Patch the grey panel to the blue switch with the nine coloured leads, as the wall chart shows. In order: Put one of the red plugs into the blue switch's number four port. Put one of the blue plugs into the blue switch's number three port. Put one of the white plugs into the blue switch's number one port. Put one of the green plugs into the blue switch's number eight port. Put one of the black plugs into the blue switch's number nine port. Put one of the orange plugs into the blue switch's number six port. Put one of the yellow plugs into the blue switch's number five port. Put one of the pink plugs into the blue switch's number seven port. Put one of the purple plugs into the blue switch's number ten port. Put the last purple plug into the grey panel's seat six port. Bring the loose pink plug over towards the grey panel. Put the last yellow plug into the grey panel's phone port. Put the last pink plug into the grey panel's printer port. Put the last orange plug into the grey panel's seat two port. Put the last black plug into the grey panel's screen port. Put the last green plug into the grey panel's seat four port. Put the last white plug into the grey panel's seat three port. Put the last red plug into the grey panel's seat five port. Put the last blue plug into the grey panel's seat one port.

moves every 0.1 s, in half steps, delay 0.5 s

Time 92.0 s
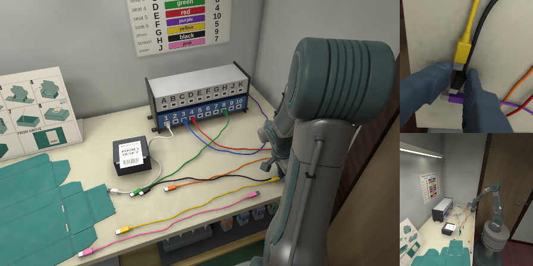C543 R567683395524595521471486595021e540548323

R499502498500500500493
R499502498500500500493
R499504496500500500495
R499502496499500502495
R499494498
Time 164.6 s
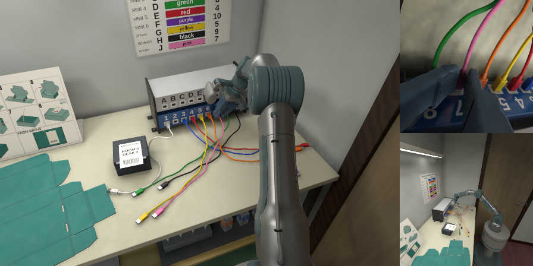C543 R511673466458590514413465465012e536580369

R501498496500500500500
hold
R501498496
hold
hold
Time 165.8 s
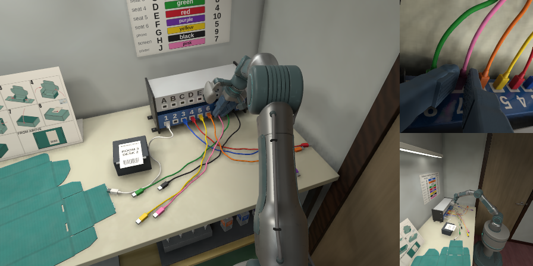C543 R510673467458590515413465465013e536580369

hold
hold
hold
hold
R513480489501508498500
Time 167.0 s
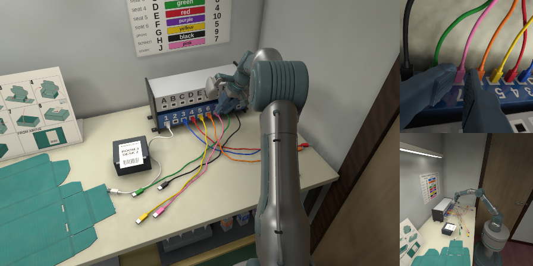C543 R513667464460590517411466470016e537575364

R525490473500538498500
R523492473499538496500
R524492473499538496500
R524492473499538498500
R525494472499538498500
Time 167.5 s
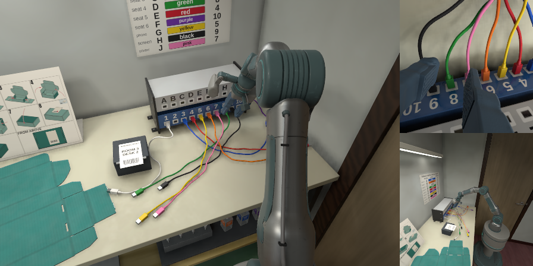C543 R520663458469590530406467502038e537564352

R527496473499538498500
R528498472499538498500
R528498473499538498500
R527500473499538498500
R528500471497540497500
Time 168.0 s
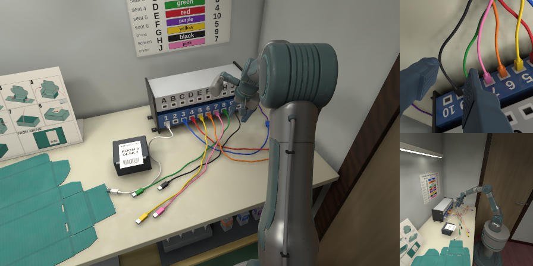C543 R526661451483591538411469535038e536557343

R529500472497540497500
R528500472498538499500
R528502471498538499500
R528502470498540499500
R528500472498540499500
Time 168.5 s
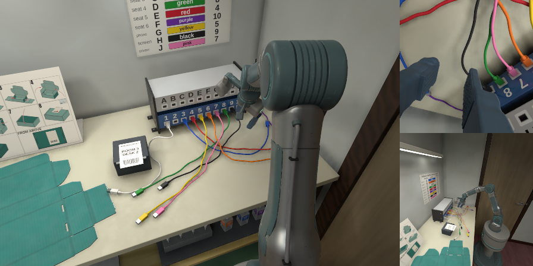C543 R534661444498591540428470563038e535554336

R528500471498538499500
R527500471498538499500
R527500470497538497500
R528500471496538497500
R528502471498538500500
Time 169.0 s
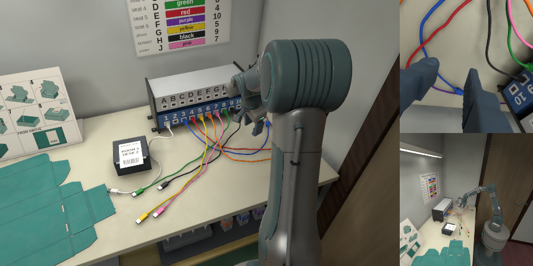C543 R542662437513592537455472585038e534552333

R528502470498540500500
R526500468498540500500
R526500470498538500500
R528500469498538500500
R528502469498538498500
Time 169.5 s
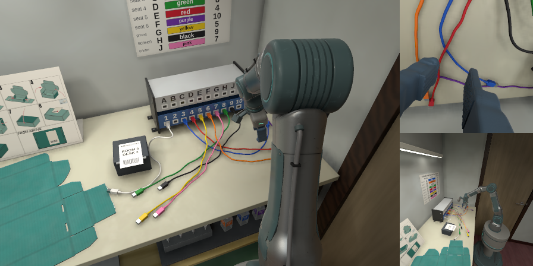C543 R549663430525593528487475596038e534551332

R526502469498538499500
R525502471498538501500
R524502471498538501500
R524504469498538501500
R524506468498538501500
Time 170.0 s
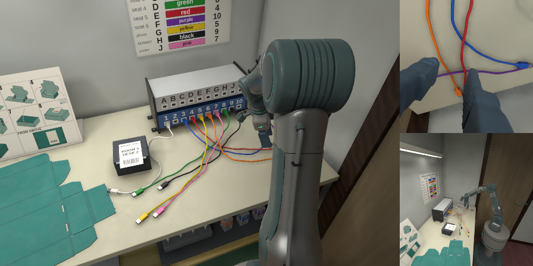C543 R556664422533593516521476595038e534552332

R524506469497538500500
R523506472497538500500
R523506472499538501500
R524506470499538502500
R523508470499538502500
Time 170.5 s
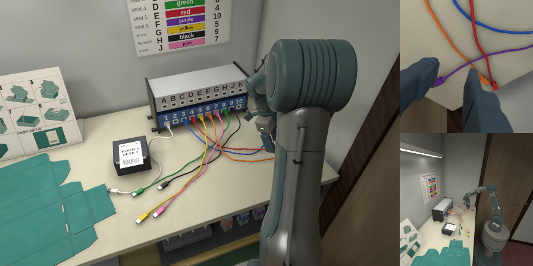C543 R563665415536593503553477582038e536552334

R521510471499538502500
R518510471497538501500
R516508475497534501500
R514506480499526502500
R509504486500516500500
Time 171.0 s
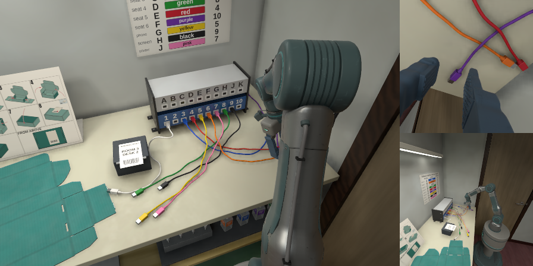C543 R569667408533594490576479561038e540554336

R503502490500508500500
hold
hold
hold
R506512499500498498484
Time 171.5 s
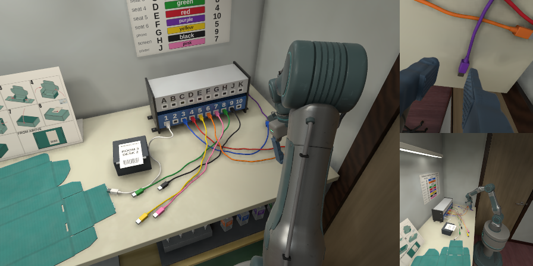C543 R575670401526594478593481531038e544555339

R515526499
R519536498500496500500
R517536498
R509534498
R502526499
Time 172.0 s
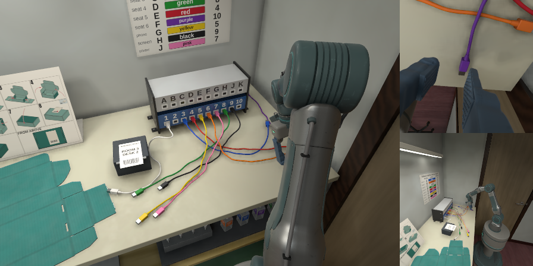C543 R576671400525594477594481528038e544556339

R499520498
R497514497
hold
R497502497
hold
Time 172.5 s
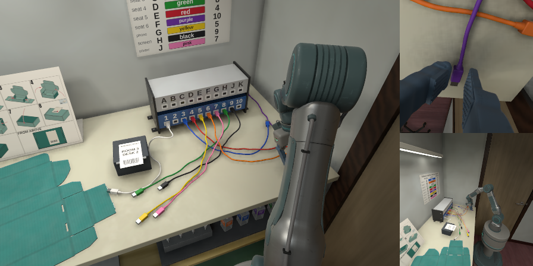C543 R580680401526594478594481530022e547559344

R497502497500498500491
hold
R497502497500500500500
hold
R497502497500500500493
R497502497499500502493
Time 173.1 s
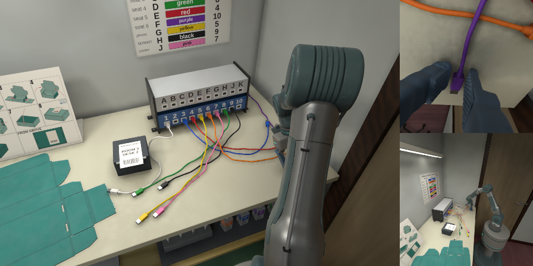C543 R580683400526594478593481530022e547560345

R497502497499500502494
hold
R497492497
R497476497
R499460498
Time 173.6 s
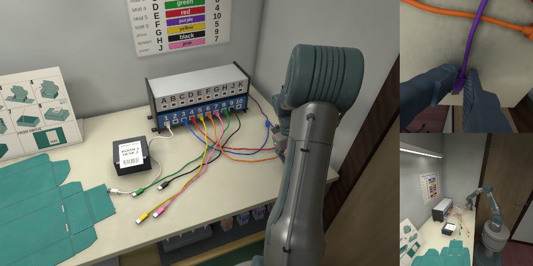C543 R580683400527594478593480530013e547560345

R499454498
R499464498
hold
hold
hold
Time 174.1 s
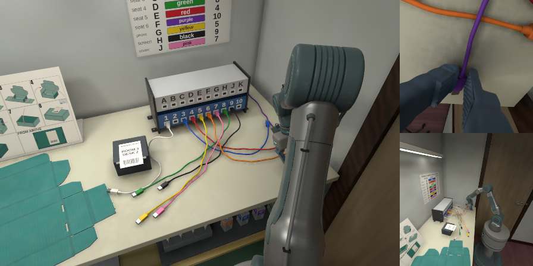C543 R579681400526594478593481530012e547559344

R499496498
R499494498
R499478498
R499460498500498500500
R498434499501496498500
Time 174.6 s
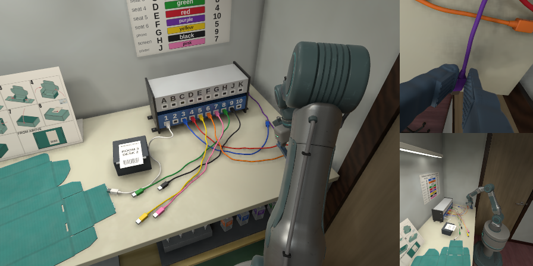C543 R579675400526594478593481530012e546557341

R498416499499492498500
R498400501499484498500
R498394506499474498500
R497392508499468496500
R497396507498464493500
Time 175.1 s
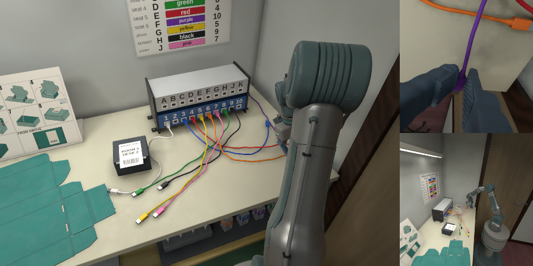C543 R579671400526594478593481531012e545556338

R496398509499462493500
R495398509499462493500
R496398509500462493500
R497398510500462493500
R497398510501462493500
